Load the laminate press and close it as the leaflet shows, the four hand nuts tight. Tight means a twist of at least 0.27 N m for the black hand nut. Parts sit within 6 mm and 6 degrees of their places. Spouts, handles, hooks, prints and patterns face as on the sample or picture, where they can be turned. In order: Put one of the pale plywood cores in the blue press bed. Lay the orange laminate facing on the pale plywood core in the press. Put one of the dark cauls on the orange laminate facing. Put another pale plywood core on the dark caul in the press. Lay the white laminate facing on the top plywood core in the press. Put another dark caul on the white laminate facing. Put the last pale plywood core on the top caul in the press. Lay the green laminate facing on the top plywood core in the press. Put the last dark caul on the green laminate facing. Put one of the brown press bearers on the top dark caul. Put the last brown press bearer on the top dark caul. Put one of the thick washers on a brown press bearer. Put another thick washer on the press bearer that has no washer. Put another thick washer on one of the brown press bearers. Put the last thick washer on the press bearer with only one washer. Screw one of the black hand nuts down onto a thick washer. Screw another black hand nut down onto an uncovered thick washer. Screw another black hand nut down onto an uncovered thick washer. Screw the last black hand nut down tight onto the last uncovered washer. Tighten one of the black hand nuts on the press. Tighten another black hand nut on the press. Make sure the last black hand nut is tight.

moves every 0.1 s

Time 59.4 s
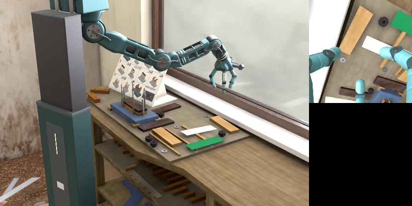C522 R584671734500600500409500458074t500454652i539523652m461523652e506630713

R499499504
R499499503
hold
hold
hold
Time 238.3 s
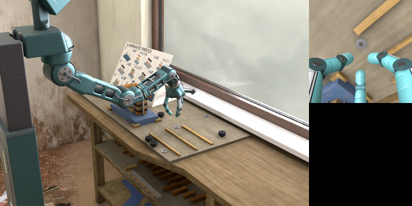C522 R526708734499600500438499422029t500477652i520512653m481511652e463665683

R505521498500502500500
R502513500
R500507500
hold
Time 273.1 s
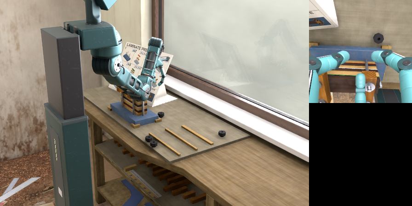C522 R502682781500600500505500400044t500469653i526515653m474515653e482674725

R549506474500515500500
R548507472500514500500
R547507471499514499500
R546507470499515499500
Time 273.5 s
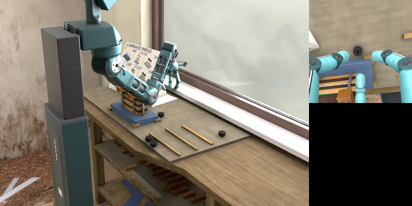C522 R522684769500600500484500401044t500469653i526515653m474515653e491675717

R545507469500515500500
R543508467500514500500
R542509466500514499500
R542509465500514499500
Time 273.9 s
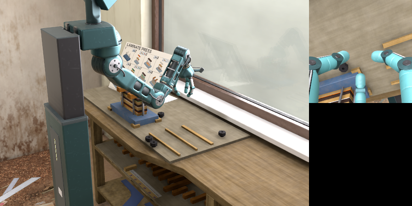C522 R541688755500600500463500407044t500469653i526515653m474515653e498676708

R541509464500514500500
R539510463500514500500
R538511462500515499500
R537512461499514499500
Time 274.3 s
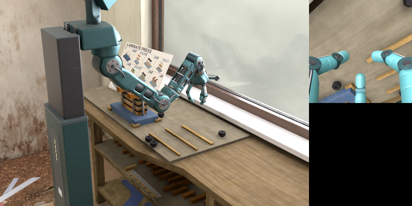C522 R558692739500600500444500417044t500469653i526515653m474515653e504677699

R536512460500514500500
R535514460500514500500
R533516459500514499500
R532519459500513499500
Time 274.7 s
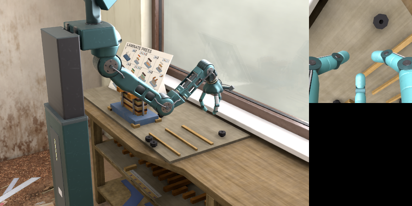C522 R573698722500600500428500430044t500469653i526515653m474515653e509677690

R528521462500512499500
R521522471500509499500
R513521480499506500500
R507516490499503500500
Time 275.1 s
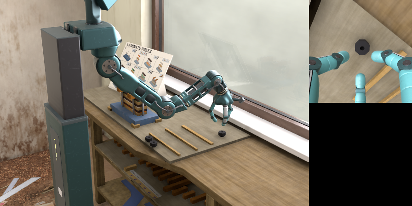C522 R582707709500600500419500441044t500469653i526515653m474515653e510678683

R503511496
hold
hold
hold
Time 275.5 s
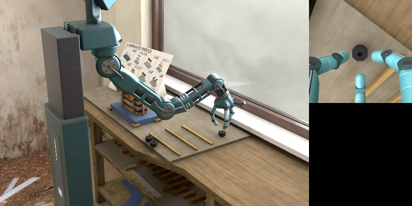C522 R583710708500600500419500442044t500469653i526515653m474515653e510678683

hold
R500511501
R500522501
R499523500
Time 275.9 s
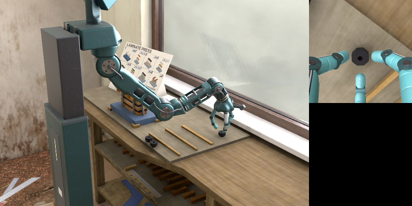C522 R583716708500600500419499442044t500469653i526515653m474515653e509680682

R500516500
R500514500
R500513500
hold
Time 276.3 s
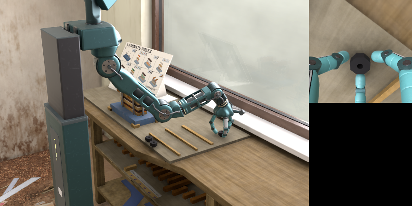C522 R583722708500600500419500442044t500469653i526515653m474515653e507681682

R500502500501501499500
hold
R499500500500500500500t500506500i495497500m505497500
Rt500511500m509495500
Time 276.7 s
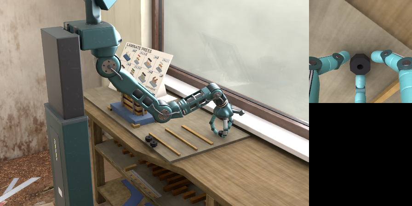C522 R583722708500600500419500442040t500472653i524514653m475514653e507682682

Rt500505500m509495500
Rt500506500i495497500m505497500
Rt500503498i496498498m503498498
Rt500508497i491495496m508495496
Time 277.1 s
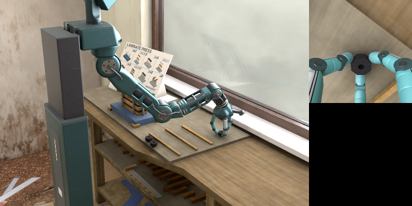C522 R583722708500600500419500442032t500477653i522513653m479512653e507682682

Rt500511495i486492493m514492493
Rt500512495i486492493m515492493
hold
hold
R500499500
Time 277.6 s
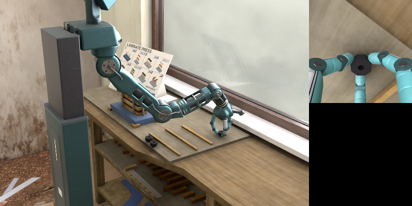C522 R583722708500600500419500442030t500478652i521512652m479512653e507682682

R500496500e500495500
R500490500e500490500
R500485500e500485500
R500481500e500481500
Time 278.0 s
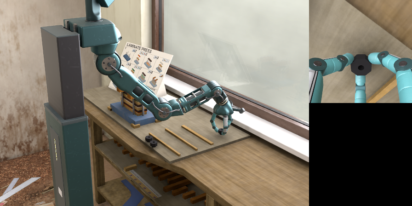C522 R583718708500600500419500442030t500478652i521512652m479512653e507678682

R500477500e501478500
R500473500e501477500
R500474500e501477500
R500476500e501477500
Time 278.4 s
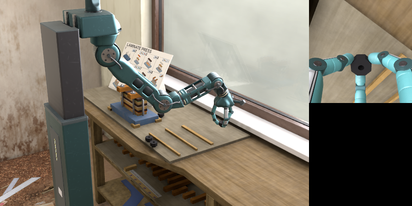C522 R583707708500600500419500442030t500478652i521512652m479512653e507669682

R500478500e500478500
R500478500e500478500
R500478500e500478500
R500478500e500478500
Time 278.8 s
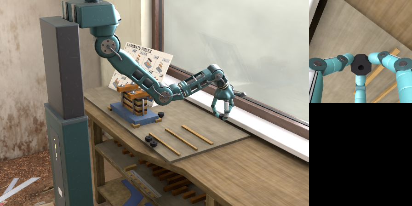C522 R583698708500600500419500442030t500478652i521512652m479512653e507659682

R500478500e500478500
R500478500e500478500
R500479500e500478500
R500479500e500478500
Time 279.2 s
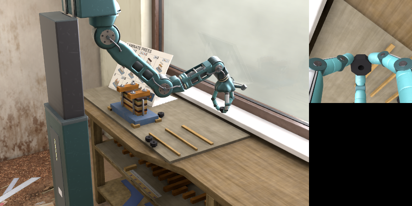C522 R583688708500600500419500442030t500478652i521512652m479512653e507650682

R500478500e500478500
R500478500e500478500
R500477500e500478500
R500478500e500478500
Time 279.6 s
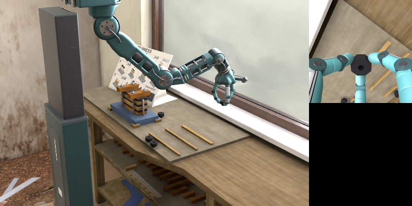C522 R583679708500600500419500442030t500478652i521512652m479512653e507640682

R500478500i487493494m515491492e500478500
R500478500e500478500
R500478500e500478500
R500479500e500479500
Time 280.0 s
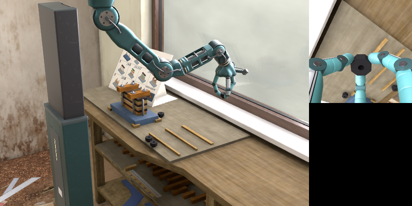C522 R583670708500600500419500442030t500478652i521512652m480512652e507631682

R500481500e500479500
R500484500e499480500
R500488500e499483500
R500493500e499490500
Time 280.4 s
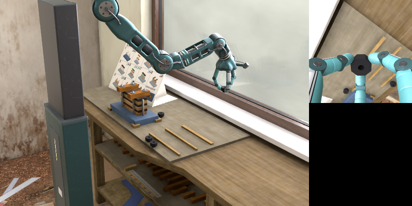C522 R583663708500600500419500442030t500478652i521512652m480512652e507623682

R499497500
hold
hold
hold
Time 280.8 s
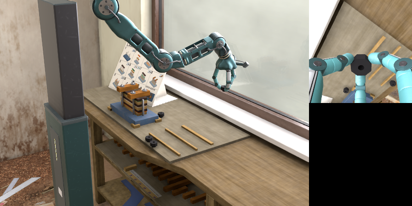C522 R583662708500600500419500442030t500478652i521512652m480512652e506622682

R500491500
R500483500
R500482500
R500488500
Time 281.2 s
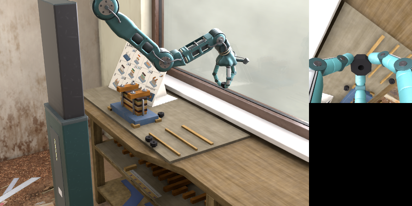C522 R583657708500600500419500442030t500478652i521512652m480512652e508621682

R500494500
hold
R500499500
hold
B499500500
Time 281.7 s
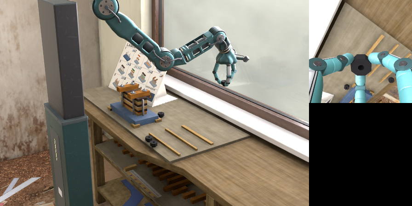C522 R583655708500600500419500442030t500478652i521512652m480512652e508620682

R500500500 B491500500
B476500500
B460500500
B451500499
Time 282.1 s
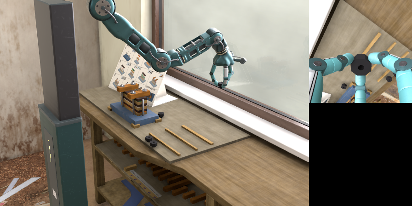C522 R577657705500600500419499442030t500478652i521512652m480512652e500620678

B449500499
B453500499
B465500500
B483500500
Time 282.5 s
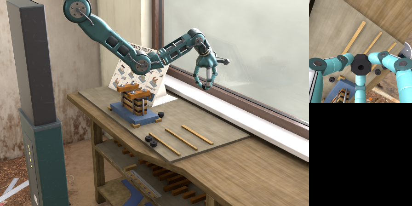C522 R557654693501600501418501442030t500478652i521512652m480512652e484620668

hold
hold
hold
hold
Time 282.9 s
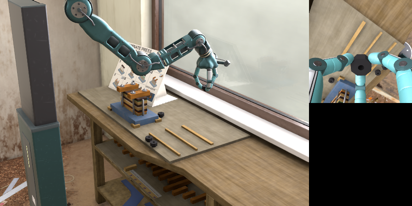C522 R559656694500600500418500442030t500478652i521512652m480512652e483620667

hold
hold
hold
hold
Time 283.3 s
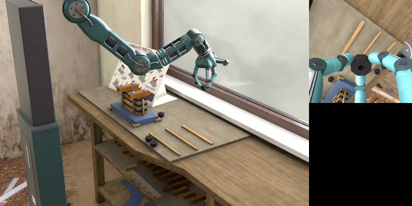C522 R557655693501600500418501442030t500478652i521512652m480512652e483620667

hold
hold
R490500505500494500500i487494495m514490493
R480500513500487500500m514490493
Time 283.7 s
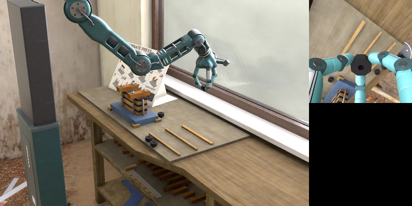C522 R557656694500600500420500440030t500478652i521512652m480512652e482621667

R470502522500480500500m514490493
R464504528500475500500i487493495m514490493
R460505531500472500500i487493495m514490493
R459504530500472500500i487493494m514490492
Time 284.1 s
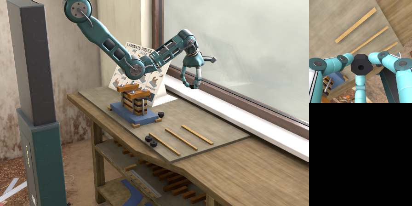C522 R542657705501600500445501416030t500478652i521512652m480512652e475626670

R459504529500472501500i487493494m514490492
R459505530500472501500i487493494m514490492
R459505530500471501500m514490493
R459506530500472501500m514490493
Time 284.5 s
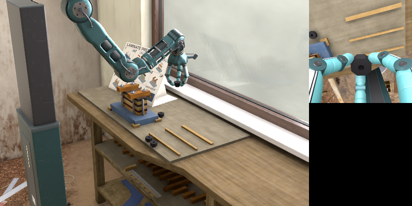C522 R524659717501600500484500401030t500478652i521512652m480512652e468630674

R460506530500472500500m514490493
R460507530500472500500m514490493
R460507530500472501500m514490493
R459507530500472501500m514490493
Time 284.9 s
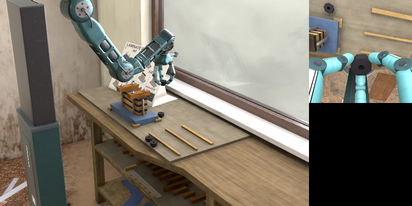C522 R507662730501600500526499403030t500478652i521512652m480512652e462632679

R460507530500472501500m514490493
R460509530500472501500m514490493
R460509530500473501500m514490493
R460510529500473500500m514490493
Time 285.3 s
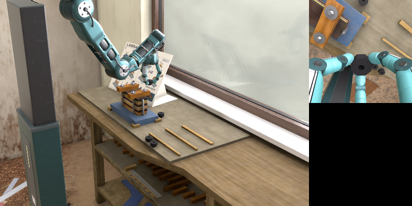C522 R490666743500600499563499422030t500478652i521512652m480512652e458631686

R460512529501473500500m514490493
R462515528501474501500m514490493
R469516523500478501500m514490493
R477515517500484500500m514490493
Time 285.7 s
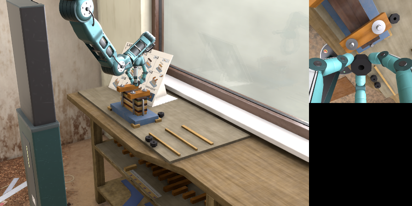C522 R474672755500600500587500450030t500478652i521512652m480512652e453629693

R487513510500491500500m514490493
R494510504500496501500m514490493
R498505501m514490493
R500502500501499500500m514490493
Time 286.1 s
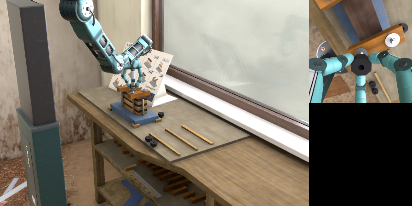C522 R471676758500600500591500458030t500478652i521512652m480512652e452628695

Rm514490493
Rm514490493
R500500500m514490493
R500503500m514490493
R500506501m514490493
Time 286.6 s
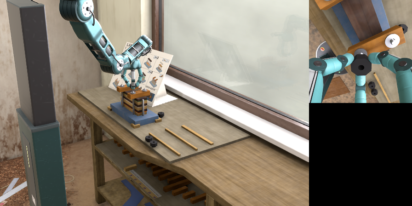C522 R471677758500600500591500459030t500478652i521512652m480512652e452629695

R500508501m514490493
R500507500m514490493
R499507500m514490493
R499508500m514490493
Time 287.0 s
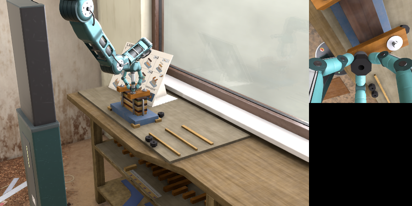C522 R471680758500600500591500459030t500478652i521512652m480512652e451629695

Rm514490493
Rt500510496i487493494m514490493
Ri487494495m514490493
Rm514490493
R500501500500501500500t500511496i486493494m516489492
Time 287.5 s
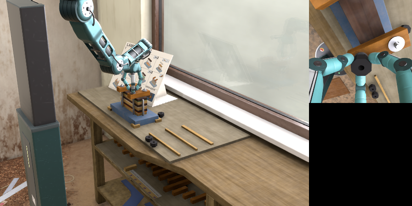C522 R470681758500600500591500459030t500478652i521512652m480512652e451629695

R501500500500507500500t500512495i484492493m517489491
R501499500500516500500i484492493m517488491
R501499500500533500500i484492493m517488491
R501499499500547500500i484492493m517488491
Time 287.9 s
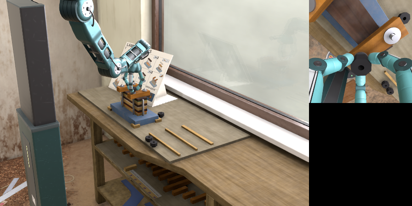C522 R471681758500600500572500430030t500478652i521512652m480512652e449632691

R501499499500555500500i484492493m517488491
R501499499500557500500i484492493m517488491
R500499499500557500500i484492493m517488491
R500499499500553499500t500510496i488494495m513491494
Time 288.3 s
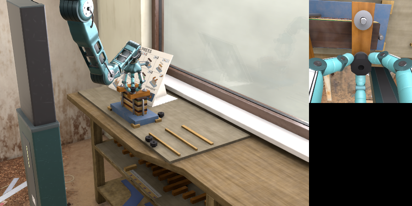C522 R471681758499600500498500400030t500478652i521512652m480512652e442638684

R500499499500534499500t500503499i496498498m504497498
R500499499500512499500t500499500i501500500m499500500
R500500499500485500500t500499500
R500500499500465500500t500498500i501501500m499501500
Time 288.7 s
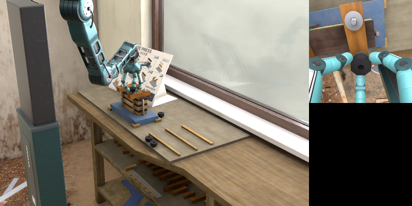C522 R471681758500600500494500400033t500476653i522513653m478513653e440638683

R500500499500456500500t500498500i502501500m498501500
R500500500500454500500t500497500i503502500m497502500
R500500500500454500500t500498499i502501500
R500499501500454500500m499501500
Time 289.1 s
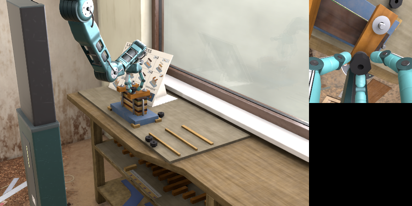C522 R471681757500600500557500418039t500473652i524514653m475514653e446635687

R501500500500454500500t500499500
R501500500500454500500t500503500i497498500m503498500
R501500501500455500500t500504501i495497500m505497500
R500499501500458500500t500505500
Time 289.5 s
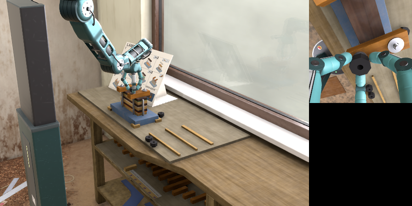C522 R471681758500600500596500471034t500475653i522512653m478513653e452628695

R500499500500474501500t500505500i495497500m505497500
R500500500500496500500t500503498i496497498m504498498
R500500500499523500500t500508497i489494495m510494495
R500500500500544500500t500513494i484490491m516491491
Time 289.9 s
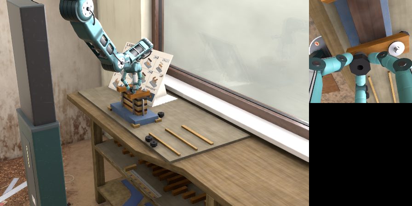C522 R471681758500600499593500464031t500476652i520512653m479512653e453627697

R500500499500554500500i483490491m517490491
R499499499500556500500
R499499500500556500500
R499499500501556500500m516491492
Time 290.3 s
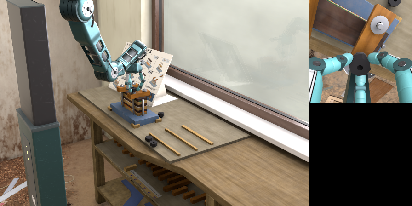C522 R471681757499600499538499408030t500477652i520511652m480512652e446635687

R499499500501556499500
R499499500500553499500t500509496i488493494m512493494
R499499501500535499500t500503499i496498499m504498499
R499499501501512499500t500499500i501500500m499500500
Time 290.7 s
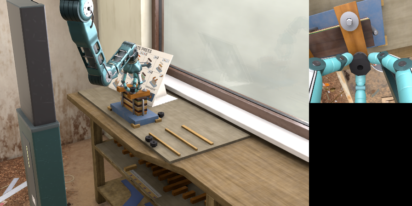C522 R471681757500600500478500402031t500476652i521512653m479512653e439639683

R500499501500485500500m499501500
R500499500500465500500t500498500i501501500m498501500
R500500500500455500500t500498500i501501500m498501500
R500500500500454500500t500497500i502501500m498501500
